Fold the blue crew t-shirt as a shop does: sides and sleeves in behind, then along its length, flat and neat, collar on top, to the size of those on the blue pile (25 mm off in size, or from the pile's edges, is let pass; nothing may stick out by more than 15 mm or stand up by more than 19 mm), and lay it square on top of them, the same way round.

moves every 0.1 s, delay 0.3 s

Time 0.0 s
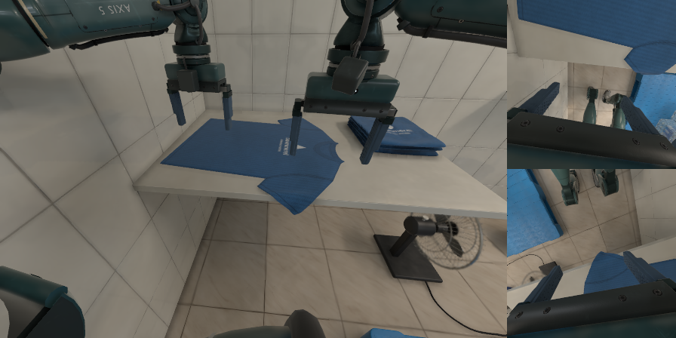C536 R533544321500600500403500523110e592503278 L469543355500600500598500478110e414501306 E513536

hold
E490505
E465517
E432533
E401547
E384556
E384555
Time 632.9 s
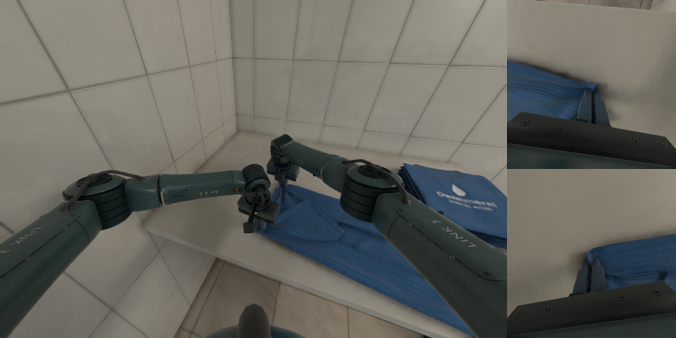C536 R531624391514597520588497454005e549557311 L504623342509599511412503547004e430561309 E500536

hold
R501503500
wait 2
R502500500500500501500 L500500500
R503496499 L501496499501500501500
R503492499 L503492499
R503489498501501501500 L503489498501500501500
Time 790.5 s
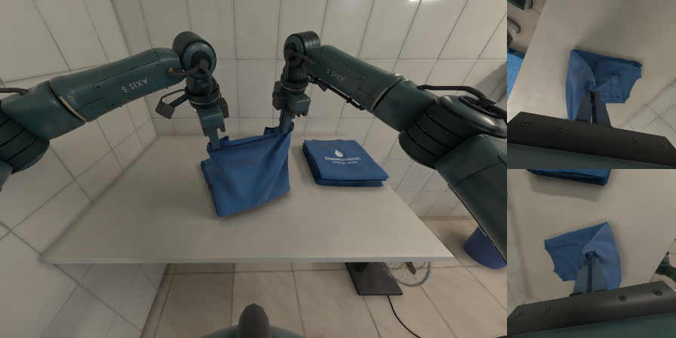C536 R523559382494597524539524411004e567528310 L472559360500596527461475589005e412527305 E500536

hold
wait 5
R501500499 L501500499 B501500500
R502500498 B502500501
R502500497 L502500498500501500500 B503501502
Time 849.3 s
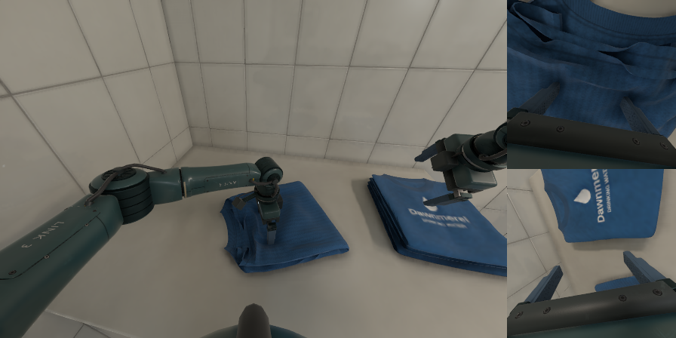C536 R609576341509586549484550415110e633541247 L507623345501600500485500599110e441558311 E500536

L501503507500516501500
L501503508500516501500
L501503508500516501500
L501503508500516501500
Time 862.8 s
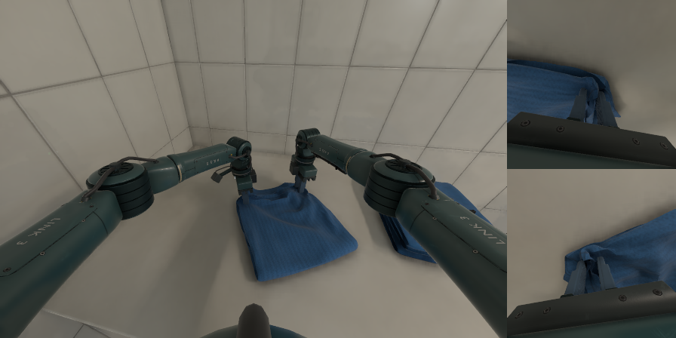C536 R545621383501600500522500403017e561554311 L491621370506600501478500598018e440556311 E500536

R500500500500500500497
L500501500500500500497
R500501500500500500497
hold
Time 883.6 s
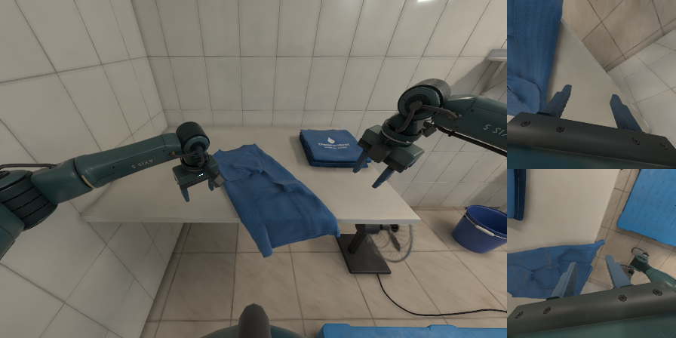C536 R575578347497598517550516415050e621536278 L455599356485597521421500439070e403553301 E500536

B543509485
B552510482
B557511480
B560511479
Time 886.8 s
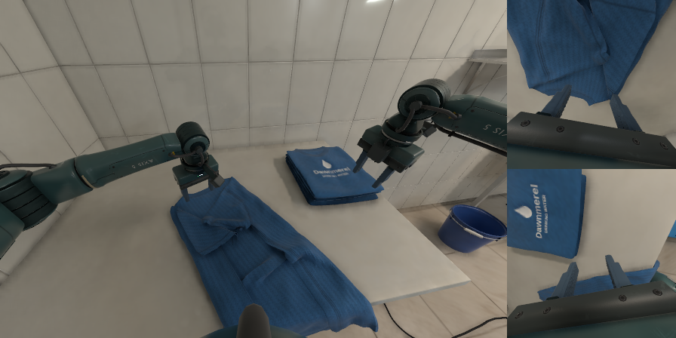C536 R575578347497598517550516415050e621536278 L455599356485597521421500439070e403553301 E500536

B509502497
B508502497
B508501497
B507501498
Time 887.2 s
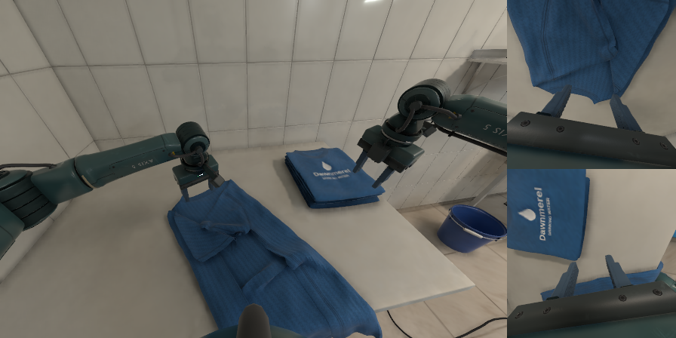C536 R575578347497598517550516415050e621536278 L455599356485597521421500439070e403553301 E500536

B506501498
B505501498
B504501498
B503501499
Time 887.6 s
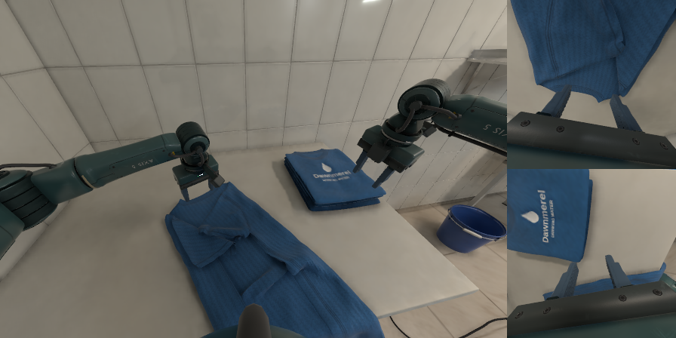C536 R575578346497599517550516415050e621536278 L455599356485597521421500439070e403553301 E500536

B502501500
hold
hold
B501500499
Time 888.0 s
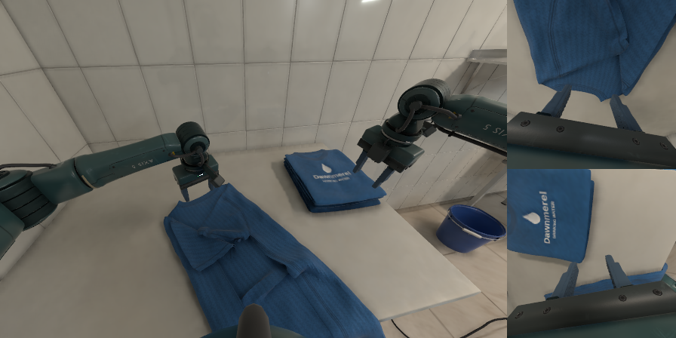C536 R575578346497598517550516415050e621536278 L455599356485597521421500439070e403553301 E500536

B502500499
B503500499
B503501499
B504501499
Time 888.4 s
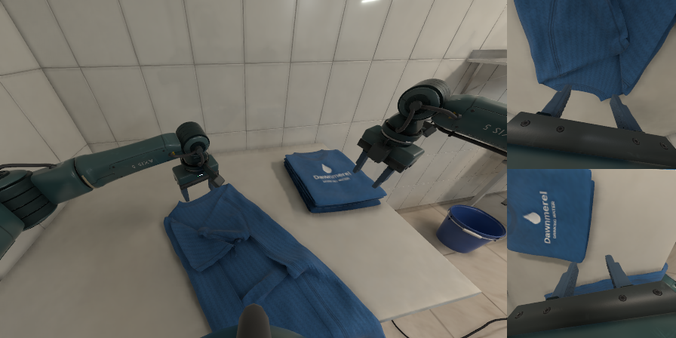C536 R575578347497598517550516415050e621536278 L455599356485597521421500439070e403553301 E500536

B504501498
B505501498
B505501498
B505501499
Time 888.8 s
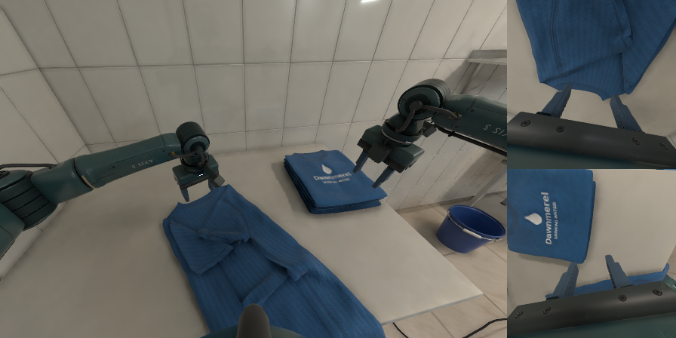C536 R575578346497598517550516415050e621536278 L455599356485597521421500439070e403553301 E500536

B504501499
B504501498
B504501498
B504501499
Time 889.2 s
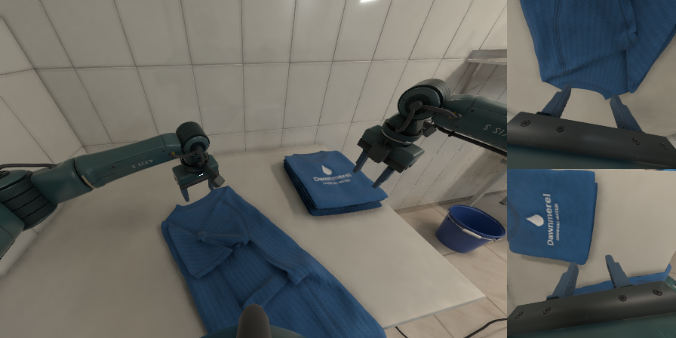C536 R575578346497598517550516415050e621536278 L455599356485597521421500439070e403553301 E500536

B503500499
hold
B501500500
hold
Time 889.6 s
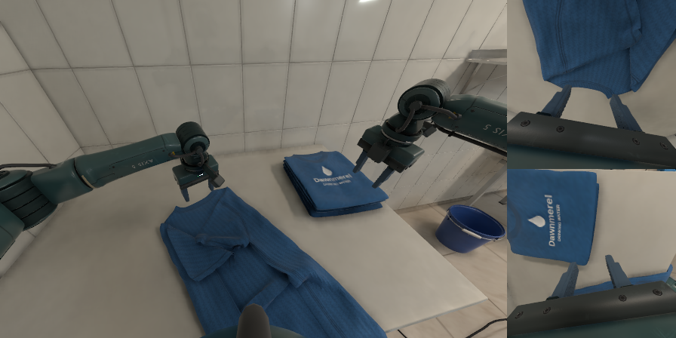C536 R575578346497599517550516415050e621536278 L455599356485597521421500439070e403553301 E500536

hold
hold
hold
hold
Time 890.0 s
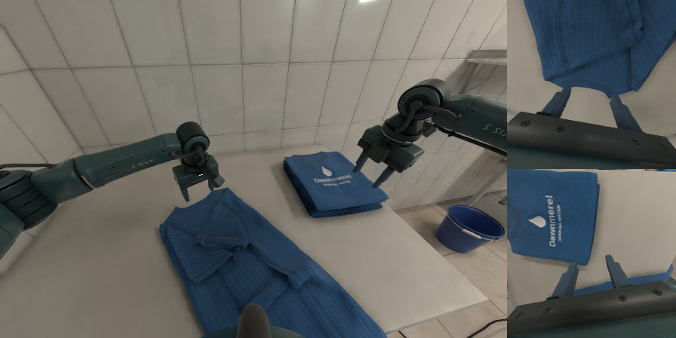C536 R575578346497599517550516415050e621536278 L455599356485597521421500439070e403553301 E500536

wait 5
L499502501501500501510
L497505502503500502500
L496508503504500503500
L496510504505499504500
L496511504505499505500
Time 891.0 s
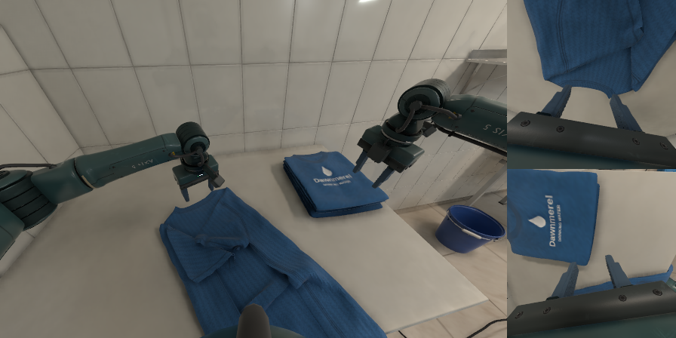C536 R575578346497598517550516415050e621536278 L455600356484596522421500439076e403553301 E500536

L495512504506500505500
L495513504507500505500
L495513505507499505500
L496514505507499506500
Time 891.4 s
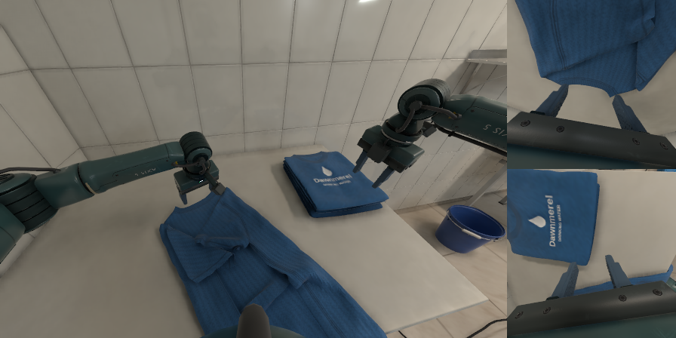C536 R575578346497598517550516415050e621536278 L453604358477593529421500438080e403555301 E500536

L496515504507500506500
L497515502506500505500
L498514502505500504500
L498514502503500502500
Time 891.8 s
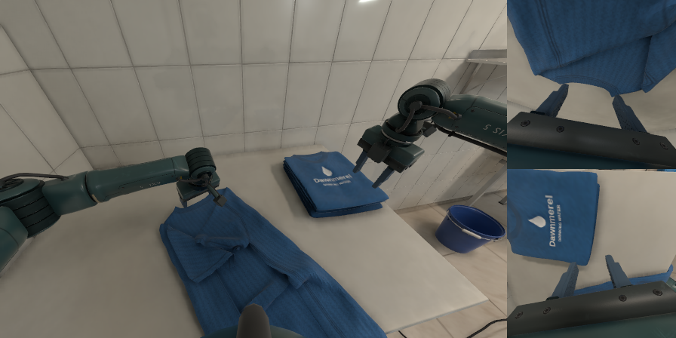C536 R575578346497598517550516415050e621536278 L451610360469587538422500438080e404558301 E500536

L498514501502500501500
L499512501502500501500
L500511501502500502500
L500509501
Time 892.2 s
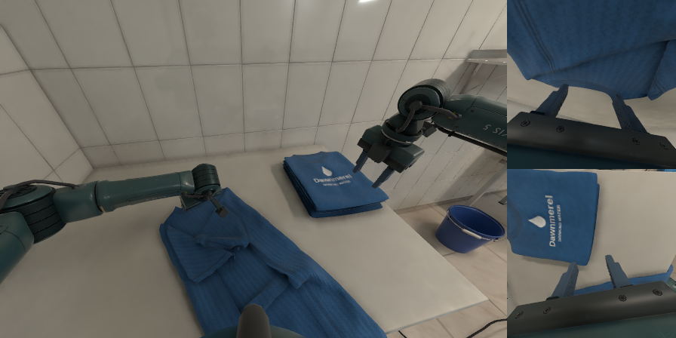C536 R575578346497598517550516415050e621536278 L450617361465583544422500437080e405561300 E500536

L499507501
L499504500
hold
hold
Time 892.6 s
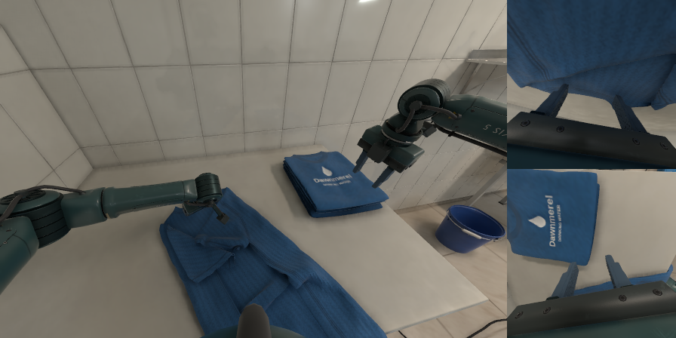C536 R575578346497598517550516415050e621536278 L450621361463581545422500437080e406563300 E500536

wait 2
L500501500
L500502500
L500503500
L501503500
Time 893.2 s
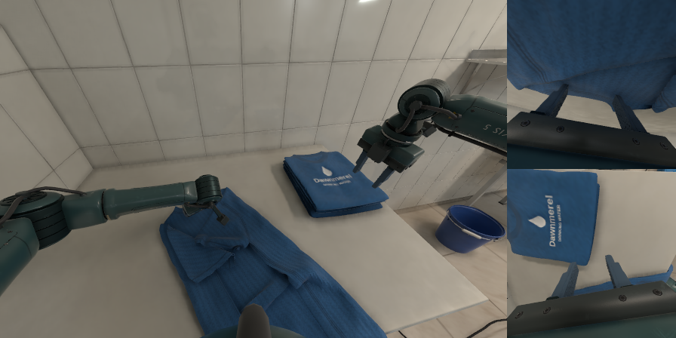C536 R575578346497598517550516415050e621536278 L449622361463581545422500438080e406563300 E500536

L500503500
L500503500500500500500
hold
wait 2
L499503501
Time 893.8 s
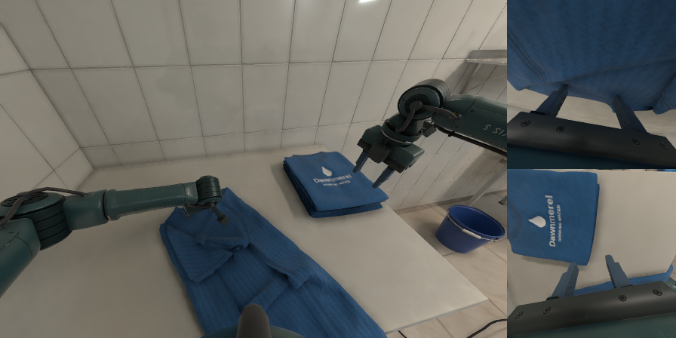C536 R575578347497598517550516415050e621536278 L449623362463581546422500437080e406563300 E500536

L498503503
L495503505
L494503507
L492502508500499500500
L492502509
L491503510
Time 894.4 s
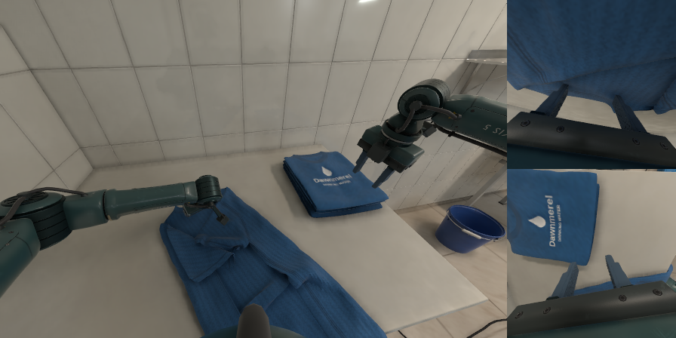C536 R575578347497598517550516415050e620536278 L448623363463581546422500438080e406563300 E500536

L490503510
L489502511500499500500
L489503512
L489503513
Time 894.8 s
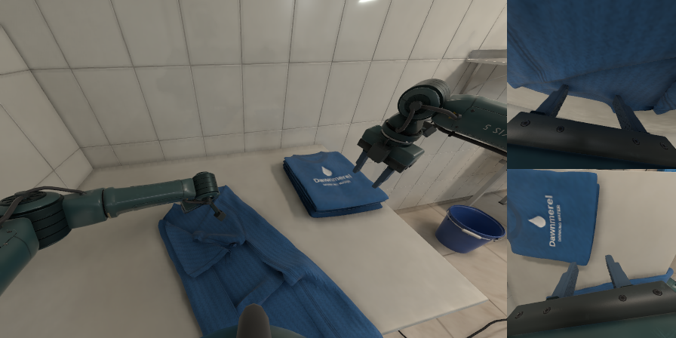C536 R575578347497598517550516415050e620536278 L446622367463581546422500437080e405563300 E500536

L488503513
L487503514500499500500
L487502514
L488502515500499500500
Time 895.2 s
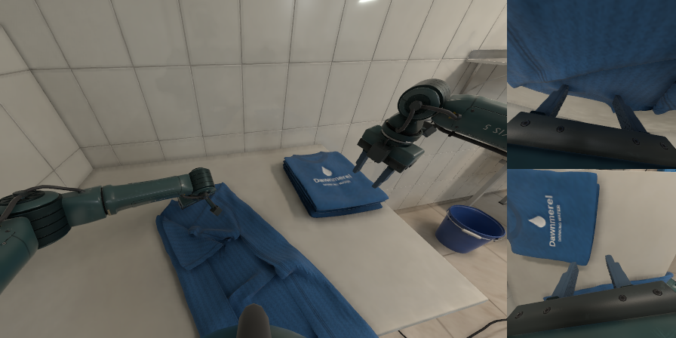C536 R575578347496598517550516415050e620536278 L441622372463581546423500437080e405562300 E500536

L487502515
L487502515500499500500
L487502515
L487502516
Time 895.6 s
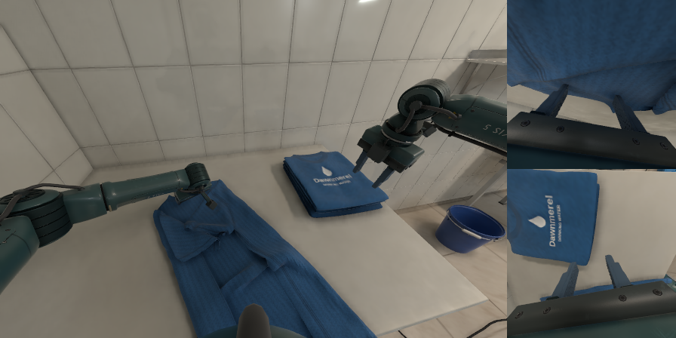C536 R575578347497598517550516415050e620536278 L436622377462581545424500435080e406562301 E500536

L487502515
L487502515500499500500
L487502515
L488502515
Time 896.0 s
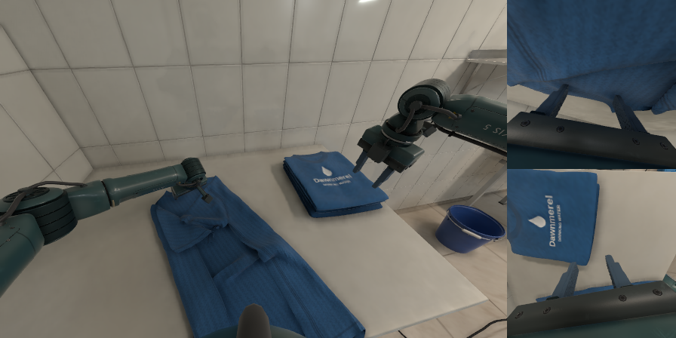C536 R575578347497598517550516415050e620536278 L431622384462581544424500435080e408562302 E500536

L488502514501499500500
L487503514
L488503514
L489503513500499500500
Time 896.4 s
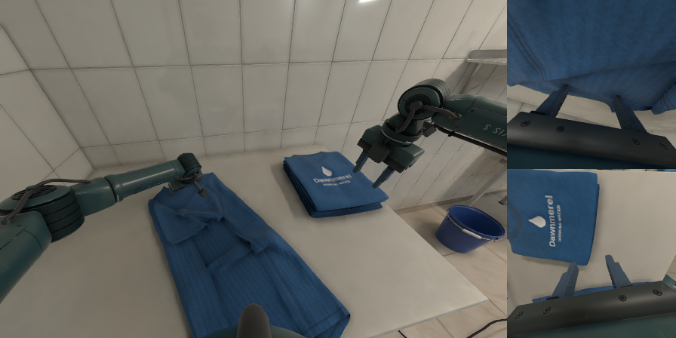C536 R575578347497598517550516415050e620536278 L426622390461581544425499434080e411562303 E500536

L489503513
L489503512
L489503512
L491503511
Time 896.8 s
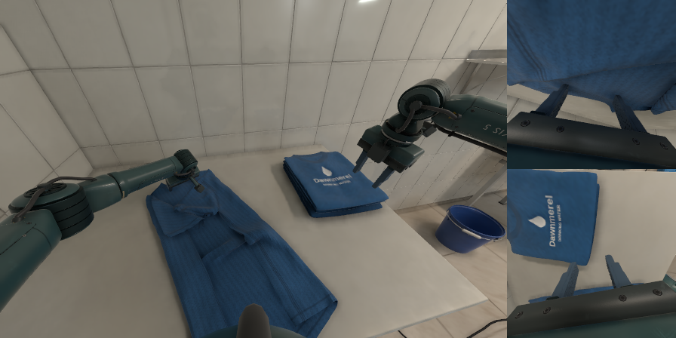C536 R575578347497598517550516415050e620536278 L422622396460581544426499433080e415562305 E500536

L491503510500499500500
L492503509
L492502508
L493503507
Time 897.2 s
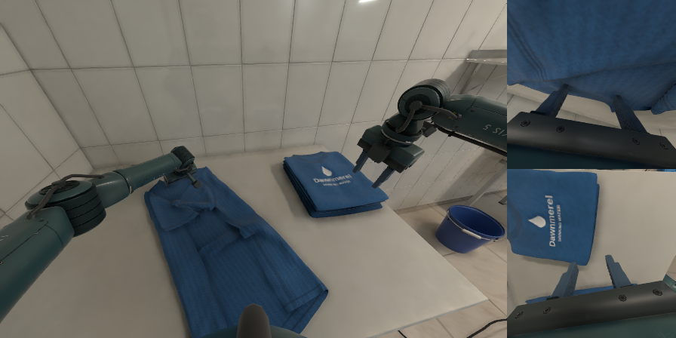C536 R575578347497598517550516415050e620536278 L418622400460581543426499433080e420562307 E500536

L494503506
L496503504
hold
hold
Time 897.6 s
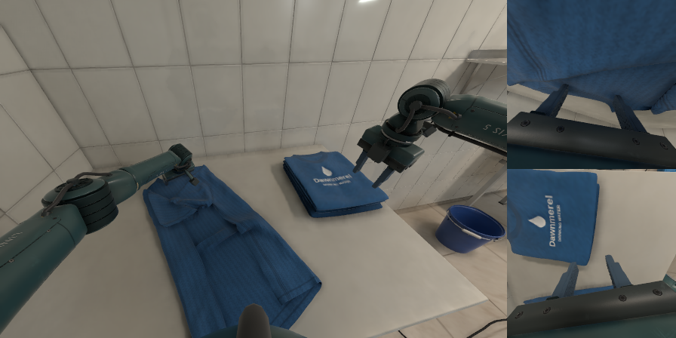C536 R575578347497598517550516415050e620536278 L415622404460581543426499432080e424562308 E500536

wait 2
R499501500 L499502500
R497502496 L499498500
R495503492499499500500 L499494500
R493503489498499500500 L499489501
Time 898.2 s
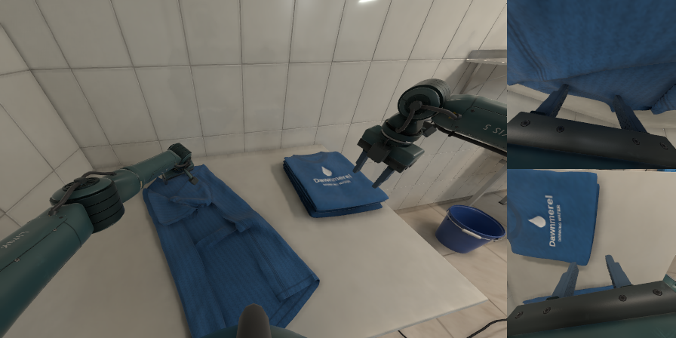C536 R575578347496598517550516415050e620536278 L414622404460581543426499432080e425562308 E500536

R491504487 L500485501
R490506485498499499500 L500485500
R489507484498499499500 L500486500
R487508482498498500500 L500487500499502499500
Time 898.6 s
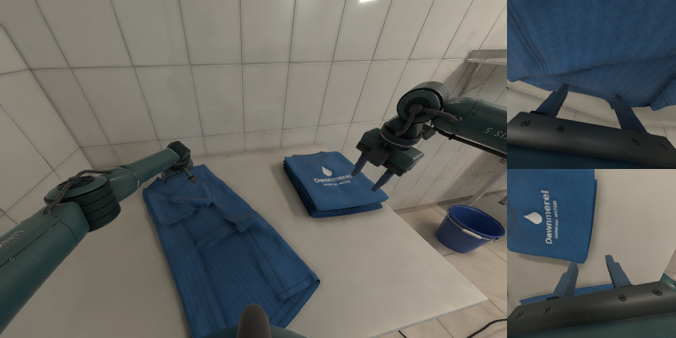C536 R573579343497599515551515415050e621536277 L414619404460581543426500432080e423560308 E500536

R486508481498498500500 L501489499498504499500
R484508480497499499500 L502490496497507498500
R483509480497499499500 L503491494496509497495
R482510480497498500500 L503491490495510497500
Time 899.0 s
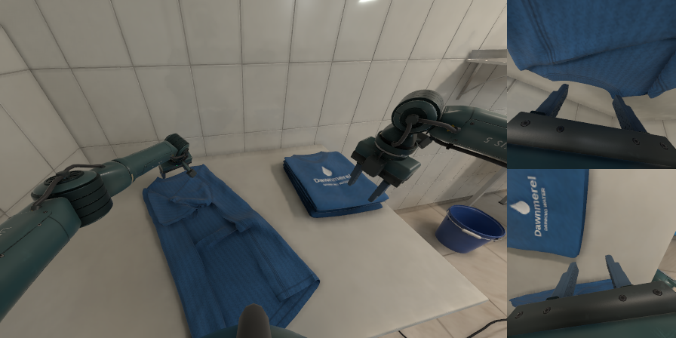C536 R567582335497599513553512416050e622537276 L414613404461581543425499434080e419557308 E500536

R482510480497498500500 L505492487494511497495
R481511479497498499500 L506493484494512497500
R480511479497498499500 L506494482494512497495
R479511480496498500500 L506494481494512497500
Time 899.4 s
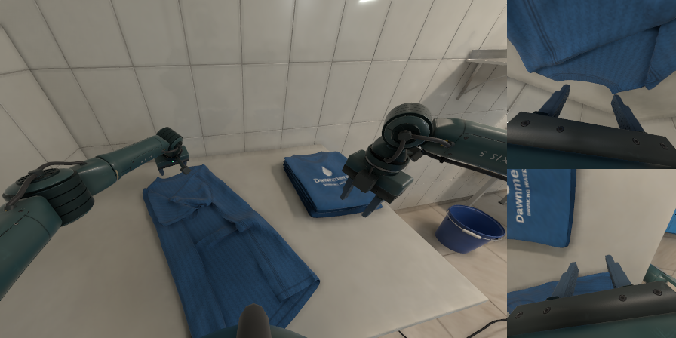C536 R560586326498600509555508417050e621538278 L416609400470586543416498445072e411555305 E500536

R479512480496498500500e492501511 L507495480494512497495
R478513481497498499500e489500514 L507496481495512496500
R478512482497498499500e487500515 L506497482494511496495
R478512483e487505515 L505499485494511497500
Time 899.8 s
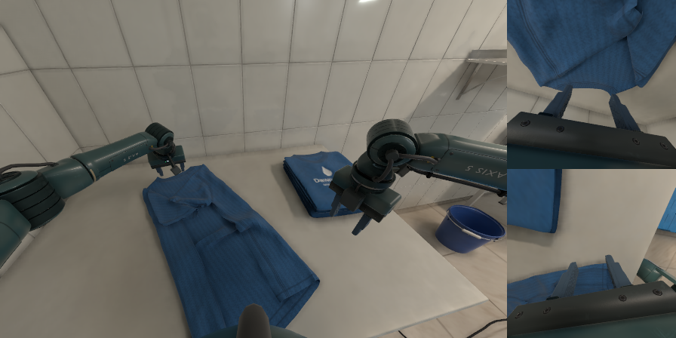C536 R551591318499600504558504418050e618539282 L419606393482590539408498462063e402553300 E500536

R478512484498499500500e486506515 L505500487494512498500
R478512485 L504500489494512499500
R479513486499500499500 L503502490494511500500
R479512487498500499500 L503500491495511500500
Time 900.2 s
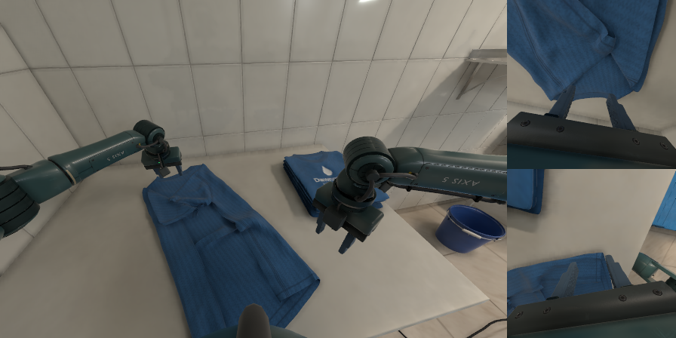C536 R541597310500600500559500420050e612541289 L421605385493594534402500479057e397553297 E500536

R479512487 L503501491494511500500
R480512489499500500500 L503502492495510500500
R481511490 L503502493495509500500
R482510491499500499500 L502502493495508500500
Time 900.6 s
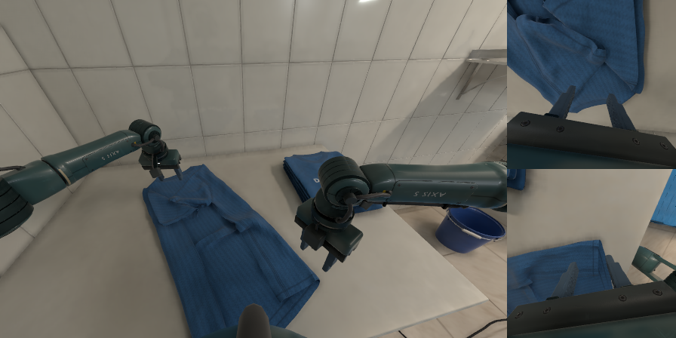C536 R532602304502600498560497420050e604543296 L423605381498596526400499496057e396552297 E500536

R483510492 L502502494496508500500
R485509493 L502503495497508500500
R486508494499500500500 L502503496497507500500
R488507495 L501502497497505500500
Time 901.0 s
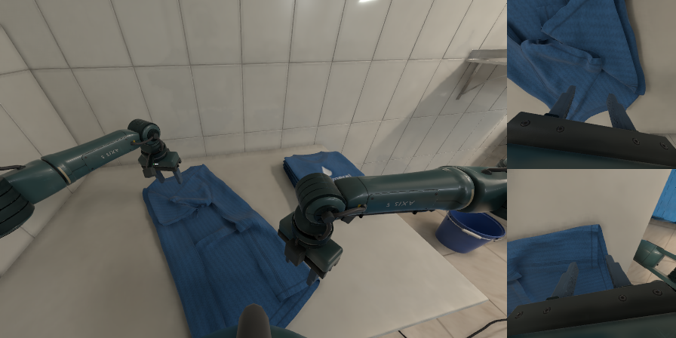C536 R524607299503600497560496420050e596546302 L424606377501598519400499510057e397552297 E500536

R491505496 L500502498497504500500
R495503498
hold
R500500500 L500500500
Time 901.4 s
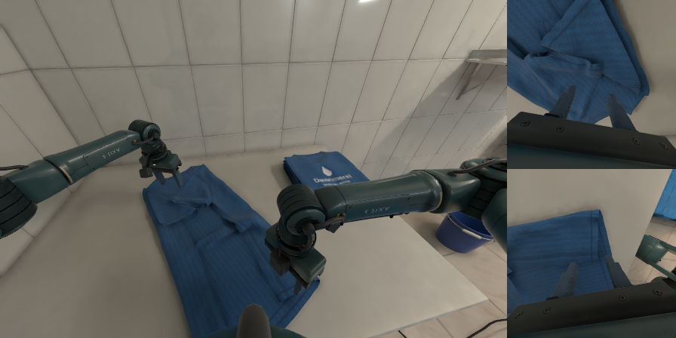C536 R518610297503600496560495420050e590549304 L424607376503599514402500519057e398553298 E500536

hold
R500500500
R500503500501500501500
R499507500
R499510499502500501500
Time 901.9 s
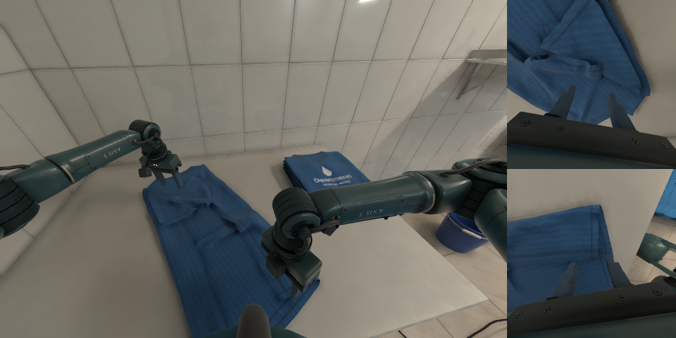C536 R517610297503600496560495420050e590549305 L425607376503599514402500521057e398553298 E500536

R499511499503500502500
R499513499503500503500e504503498
R499514500503500503500e503504498
R499513500503500502500
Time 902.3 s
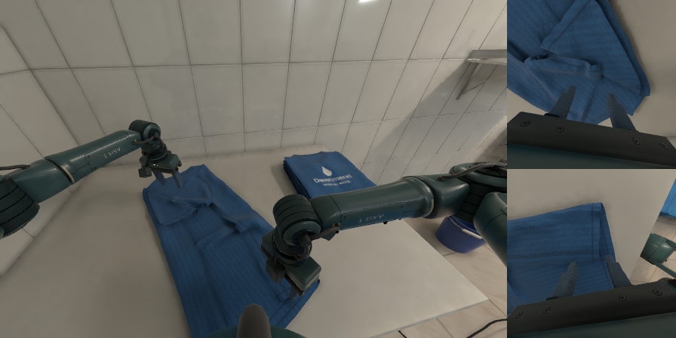C536 R517614296501600499560499420050e590551304 L425607376503599514402500521057e398553298 E500536

R499512499503500502500
R499510499503500502500
R500507500
R500504500501500501500
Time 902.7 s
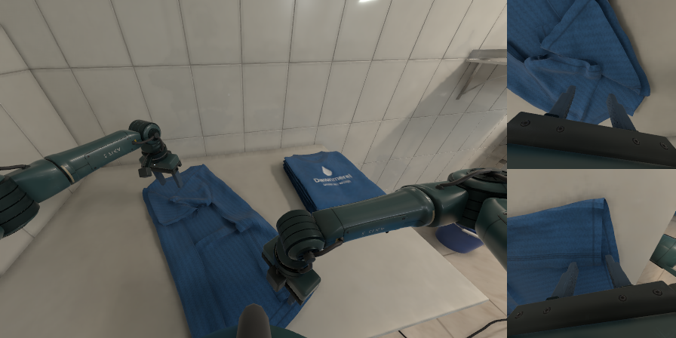C536 R516620296497600504560504420050e591554303 L425607376503599513402500521057e398553298 E500536

hold
hold
hold
hold
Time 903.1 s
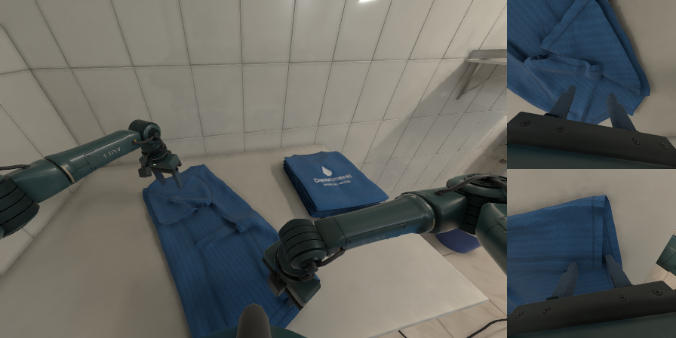C536 R516622296496600506560507420050e592555303 L425607376503599514402500521057e398553298 E500536

hold
R500501500
hold
R500501500
hold
R500501500
hold
R500501500
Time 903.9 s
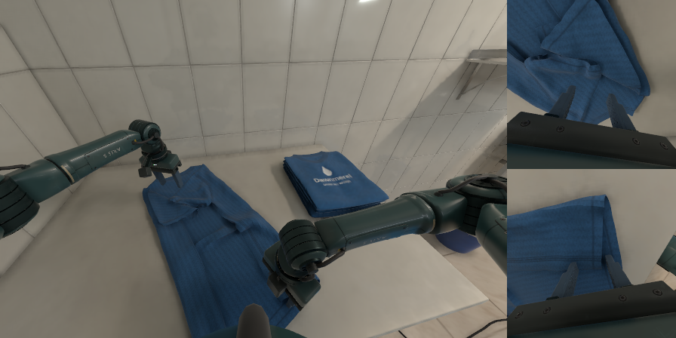C536 R516623296496600506560507420050e592555303 L425607376503599514402500521057e398553298 E500536

hold
R500501500
hold
R500501500
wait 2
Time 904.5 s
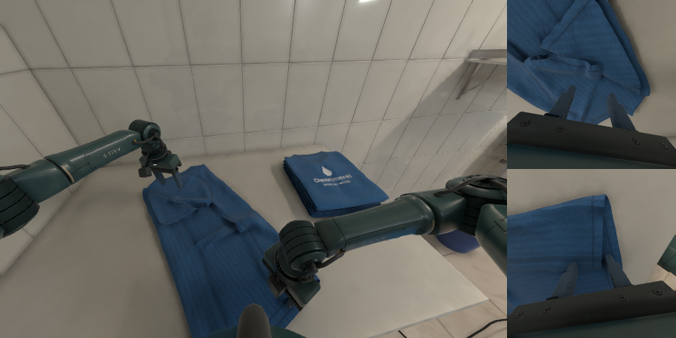C536 R516623296496600506560507420050e592556303 L425607376503599514402500521057e398553298 E500536

hold
R500500501
R500501502
R500502502
R501502503
R501502502
hold
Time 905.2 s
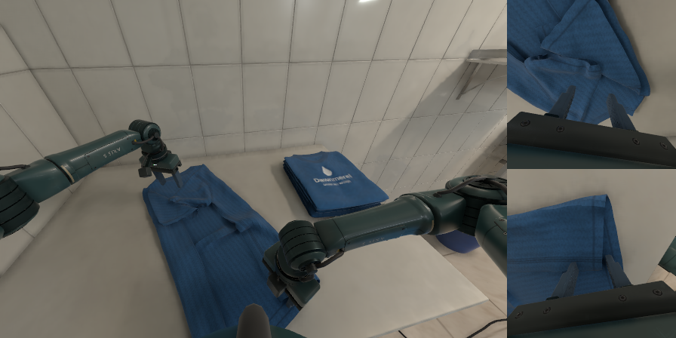C536 R516624297496600506560507420050e592556303 L425607376503599514402500521057e398553298 E500536

R500501500
R500501501
hold
hold
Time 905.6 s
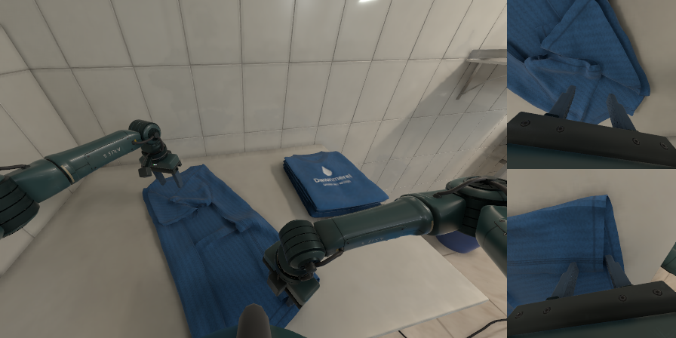C536 R517624297496600506560507420050e592556302 L425607376503599514402500521057e398553298 E500536

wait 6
R500500500
R500500500500500500495
R501501499
R502501497500500500495
R503501496
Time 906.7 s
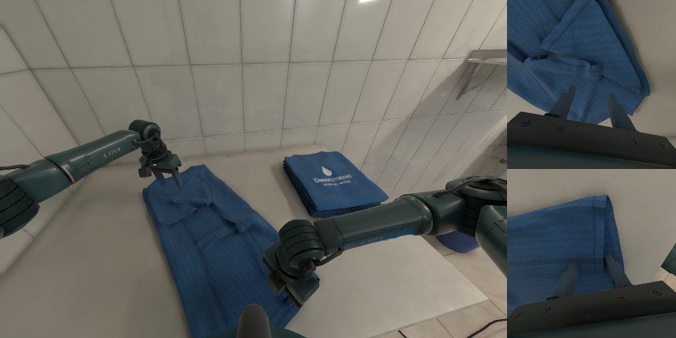C536 R517624297496600505560507420049e592556303 L425607376503599514402500521057e398553298 E500536

R503501496500500500495
R503501496
R503501496500500500495
hold
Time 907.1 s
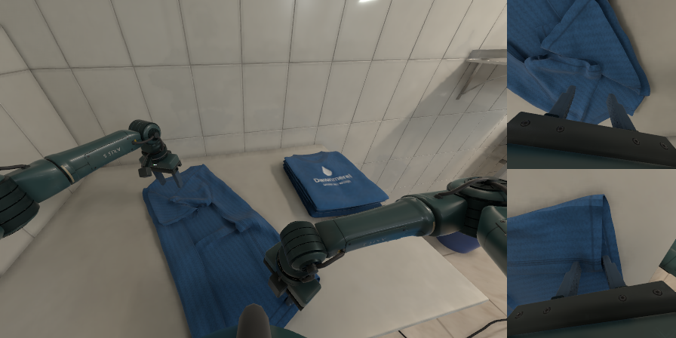C536 R517624296496600505560507420036e593556302 L425607376503599514402500521057e398553298 E500536

R501500500500500500495
R500500500
hold
R500501500500500500495
